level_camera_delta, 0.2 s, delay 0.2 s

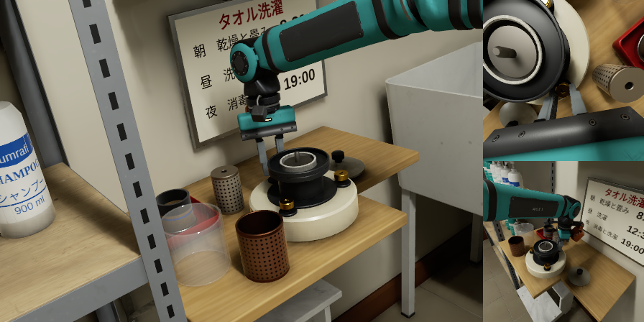R -3 442 951, 1 99 -14, -99 0 -10, 23. Camera 518, -6 40 91, 99 16 0

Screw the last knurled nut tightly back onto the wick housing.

R500501501500501500515
